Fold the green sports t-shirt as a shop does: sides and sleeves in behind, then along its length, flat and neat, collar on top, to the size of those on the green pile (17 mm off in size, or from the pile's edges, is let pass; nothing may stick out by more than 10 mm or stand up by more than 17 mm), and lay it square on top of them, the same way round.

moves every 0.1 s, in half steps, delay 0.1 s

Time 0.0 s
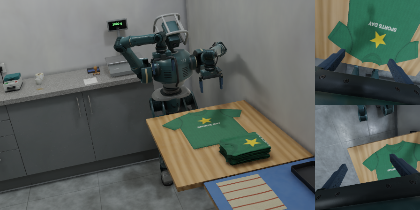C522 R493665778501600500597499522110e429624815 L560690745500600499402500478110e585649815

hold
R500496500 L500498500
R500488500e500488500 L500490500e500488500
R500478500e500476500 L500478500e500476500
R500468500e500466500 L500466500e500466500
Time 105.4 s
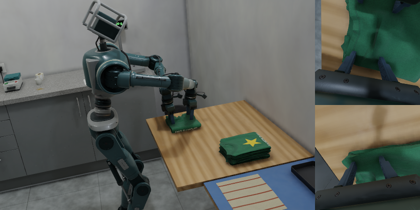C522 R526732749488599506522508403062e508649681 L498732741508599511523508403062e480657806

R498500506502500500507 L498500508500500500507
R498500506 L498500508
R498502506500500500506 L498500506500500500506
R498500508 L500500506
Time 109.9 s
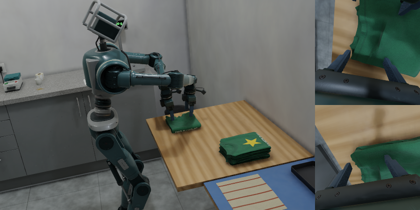C522 R525725753487599506521509403081e509647682 L497726744508599511523509403080e480653811

R502490506496500496491 L496488504496500502491e499488516
R502490506496500496500 L494488504494500502500
R502490506496500496491 L494490506494500502490
R502490508496498496500 L494490506494500500500
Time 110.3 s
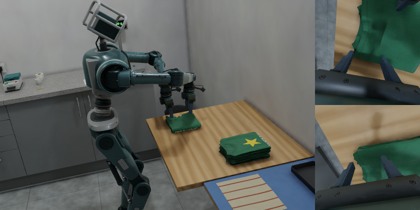C522 R526723754491599504521506402065e509645684 L496723745507600507523506403065e480652814

R502490508496498496493 L494490506494500500493
R502492508496500496500 L496492504494500502500
R502494506496500496497 L496494504496500502497
R502496504 L496496504496500502500
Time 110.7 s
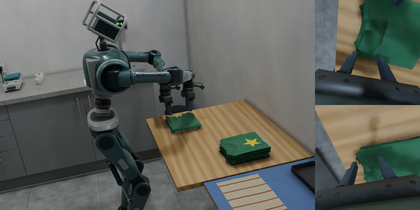C522 R526721756493600500522502402050e509643687 L496721746506600503523502403050e479651818

R500498504498500498500 L498496502
hold
hold
hold
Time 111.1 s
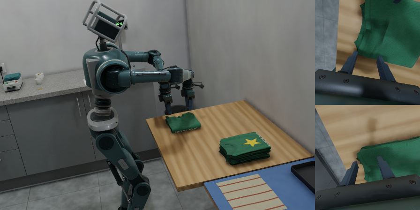C522 R526721756495600499522500402050e509642689 L495720747505600501522500403050e478651819

R500502500 L500504500
R500506500 L500508500
R500512500 L498512500
R500518498 L498516500
R500522498 L500522500500502500500
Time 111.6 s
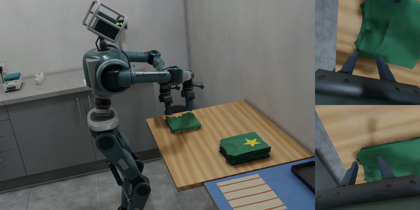C522 R526722756495600499522500402050e509643689 L495722747505600502522500403050e478652819

R500522500 L500524500
R500522500 L500524500
R498524500 L498524500
R498522500 L498522500
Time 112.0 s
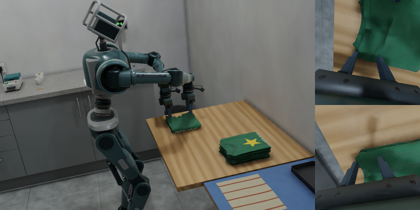C522 R527727756495600499522500402050e509646689 L495727747505600502522500402050e478655818

R500518500 L500518500
R500514498 L500514500
R500508498 L500510500
R500504500
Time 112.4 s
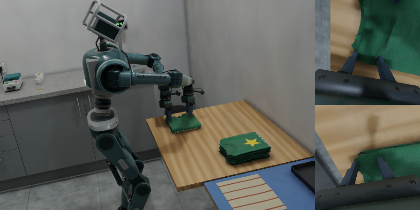C522 R526731756495600499522500402050e508648690 L495731747505600502522500402050e477657818

hold
R500500500
hold
L500500500498500500500
R500502496496500498500 L500502496494500498500
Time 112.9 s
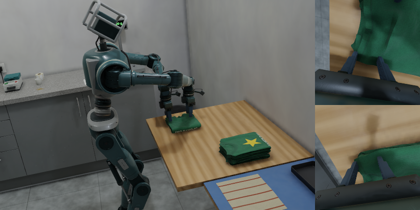C522 R526731756495600499522500402050e508648690 L495731747505600502522500402050e477657818

R502506494492500496500 L502506494492500498500
R500508496494500498500 L502508496494500498500
R500508498 L502508500
R500508498 L500506500
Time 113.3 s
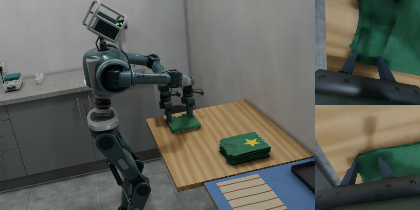C522 R526732755496600495522496402050e508649692 L495733746506600497521496402050e476659819

R500508500 L500506500
R500508500 L500508500
L500508500
R500506500 L500506498
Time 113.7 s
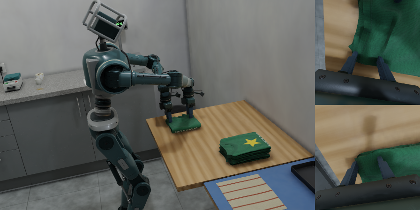C522 R527734755496600495522496402050e508649692 L495734746506600497522496402050e476659819

R498506500500500500494 L500506500500500500494
hold
R500506498
L500506500
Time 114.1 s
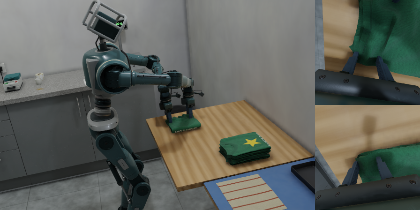C522 R526734755496600495522496402045e508649692 L495734746506600497521496402044e476660819

R500506500500500502495 L500506500500500500495
hold
R498506500500500500495 L500506500500500500494
hold
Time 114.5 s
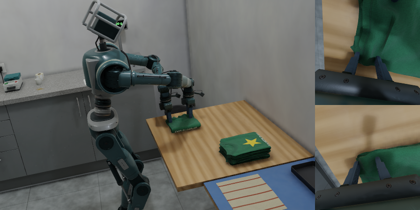C522 R527734755496600495522496402040e508650692 L495734746507600497521496402040e476660819

R500508500502500500494 L500506500500500502495
hold
R500506500500500502494 L500506500500500500494
hold
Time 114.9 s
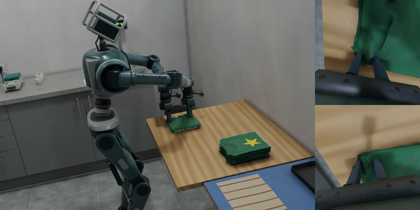C522 R526734755497600495522496402030e508649692 L495734746506600497522496402030e476660819

R498508502500500502495 L500508502500500500494
hold
R500506500502500500493 L500506502500500502494
hold
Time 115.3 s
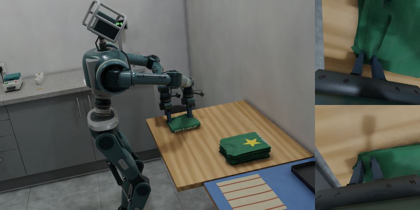C522 R526734755496600494522495402021e507650693 L495734746507600497521496402020e476660819

R500508498500500500495 L500508500500500500495
hold
R500508498500500502496 L500506502500500500495
hold
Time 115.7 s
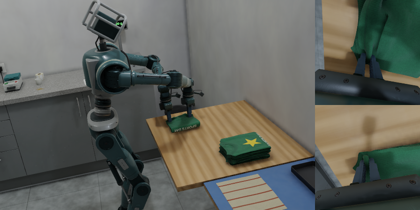C522 R526734755497600495522496402011e508649693 L495734746507600497521495402012e476660819

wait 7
L500508500
hold
hold
hold
L498506502
hold
hold
L500508500
R502506496
hold
R500508496
hold
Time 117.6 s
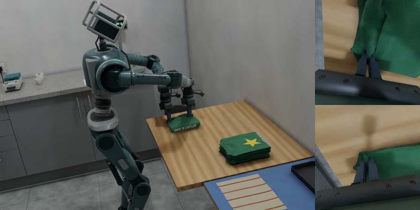C522 R526734755496600495522496402008e508650692 L495734746507600497521495402007e476660819

L500506502
hold
hold
hold
hold
hold
L500508500
hold
hold
hold
hold
L498506502
hold
hold
L500508500
hold
hold
hold
hold
hold
L500506502
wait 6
L500508500
hold
hold
hold
L498506502
hold
hold
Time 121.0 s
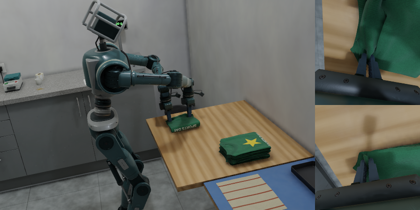C522 R526734755496600495522496402008e508650692 L495734746507600497521495402007e476660819

L500508500
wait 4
R502506498 L500504500
R502502496 L500500500
R500496496 L500494500
R500490496 L500488500
R502484498 L500484500
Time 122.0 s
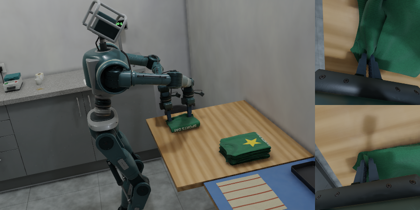C522 R526733755496600495522496402008e508649692 L495733746507600497521495402007e476659819

R502480500 L500480498
R500480500 L500480498
R500484498 L500482498
R500488498 L500488500
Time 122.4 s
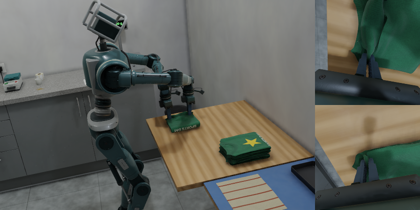C522 R526729755496600495522496402008e508647691 L495729745507600497521496402007e476658820

R500492500 L500492500
R500496500
hold
hold
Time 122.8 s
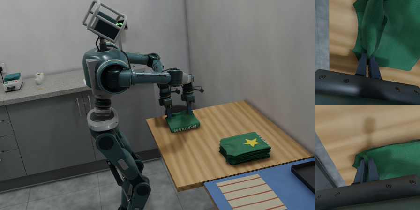C522 R526727754496600495522496402008e508646690 L495727745506600497521496402007e477657820

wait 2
L500502500
R500504502 L500504500
R500508502498500498500 L500508500498500500500
R500510500 L500510500
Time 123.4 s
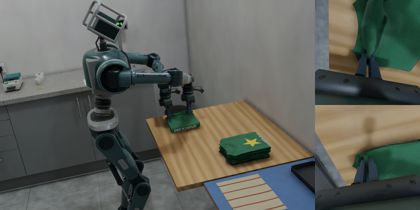C522 R526728755496600495522496402008e508646690 L495728745506600497521495402007e477657820

R500510500498498500500 L500510500498500500500
R500510502496498500500 L500510500498500500500
R500512502 L500512500496500500500
R500512502498500498500 L500514502
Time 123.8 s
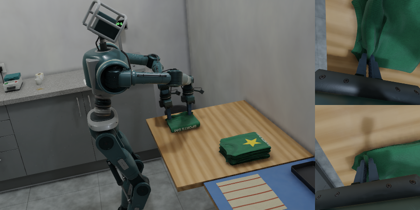C522 R526730755496600492523493403008e508647692 L495730745506600495521494403007e476658820

R500510500498500498500 L500512502498500500500
R500510500 L500510500
R500508500498500500500 L500508500498500498500
R500506500
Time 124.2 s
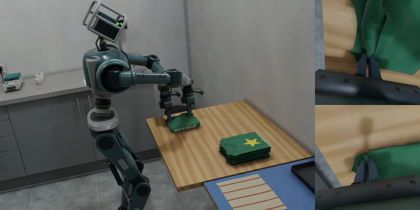C522 R526732755497600491522492403008e508648694 L495733746506600493521492403007e475660821

L500502500
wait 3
R500502500 L500502500
R500504500 L500504500
hold
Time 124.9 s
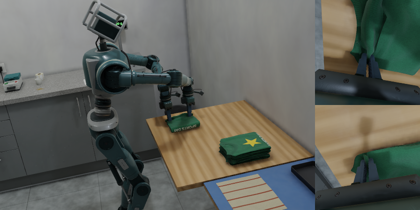C522 R526733755497600491522491403008e507649694 L495733746507599493521491403007e475660821

hold
hold
R500504500500500500504 L500502500500500500505
hold
hold
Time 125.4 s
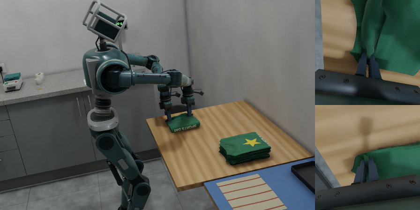C522 R526733755497600491522491403010e507649695 L495733746507599493521491403009e475660821

R500500500
hold
L500500500
R500502500
R500504500
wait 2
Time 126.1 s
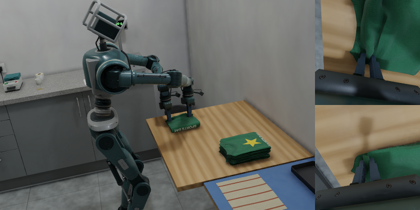C522 R526734755497600491522491403012e507649695 L495733746507599493521491403012e475660821

hold
R500504498
hold
hold
hold
hold
R500504500
hold
hold
hold
hold
hold
hold
hold
hold
hold
hold
hold
hold
hold
R500504498
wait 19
R500504500498500500505 L502500500500500502505
hold
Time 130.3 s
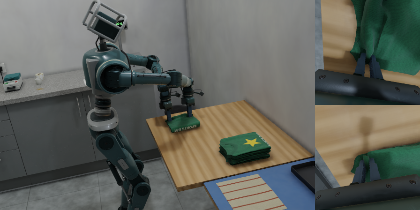C522 R527734755497600490522491403012e507649695 L495733746507599493521491403013e475660821

hold
R500504498 L500500500
hold
hold
hold
hold
R500504498
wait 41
R500504498500500500505 L500500500500500500504
hold
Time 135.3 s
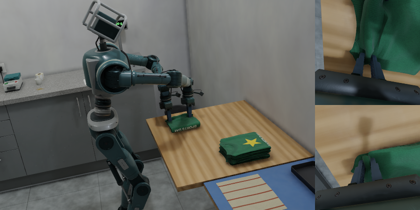C522 R526734755498599490523491403020e507649695 L495733745506600493521492403021e475660821

hold
hold
R500504498500500502505 L500502500500500500505
hold
L500504500
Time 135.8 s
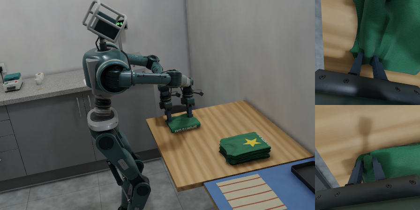C522 R526734755497599490523491403027e507649695 L495733746506600493521492403026e475660821

L502506500
R502504498500500500505 L502506498500500500505
hold
L500504500
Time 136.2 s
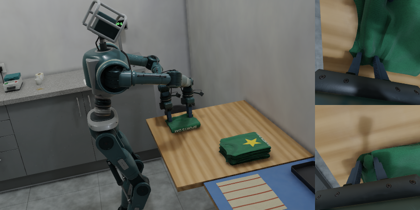C522 R526734755497599490523491403031e507650695 L495734745507600493521492403031e475661821

R500504498
R500504498500500500505 L500504500500500500505
hold
R502504498
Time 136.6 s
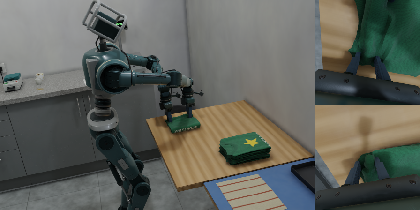C522 R526734755497599490523491403036e507650695 L495734745507600493521492403036e475661821

hold
R502504498500500500505 L500504502500500500506
hold
hold
L500504500
R500504498
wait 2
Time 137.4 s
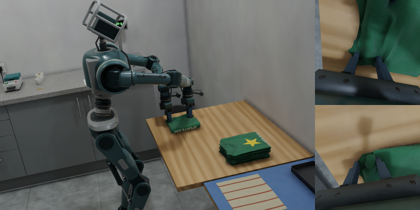C522 R526734755497599490523491403041e507650695 L495734745507600493521491403042e475661821

L500506502
hold
L500504502
hold
hold
hold
hold
hold
hold
L500506500
hold
L500504502
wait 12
R502506498 L500506500
hold
R500504498 L500504502
hold
hold
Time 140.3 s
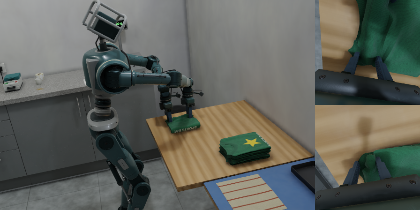C522 R526734755497599490523491403041e507650695 L495734745507600493521492403042e475661821

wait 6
L500506500
hold
L500504502
hold
hold
hold
hold
hold
R502504498500500500505 L500506500500498500505
hold
L500504502
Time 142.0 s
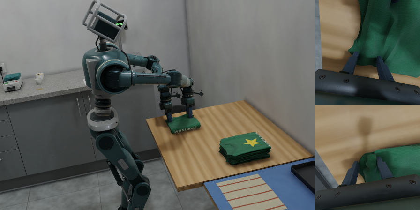C522 R526734755498599490523490403046e507650695 L495734745507599493522491403046e475661821

L500498502
R500504498502500500506 L500498502500500500505
L500502500
L500504500
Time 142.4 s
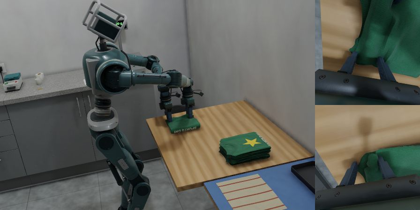C522 R526734755498600490523491403052e507650695 L495734745507599493522492403051e475661821

L500504500
L500504500
hold
R502504498500502502505 L500504500500500500505
hold
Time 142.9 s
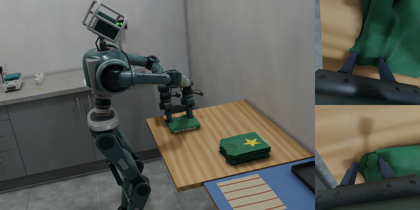C522 R526734755498600490523491403052e507650695 L495734745507599493522492403051e475661821

hold
L500504500
R500504498500500500505 L500506500500500502505
hold
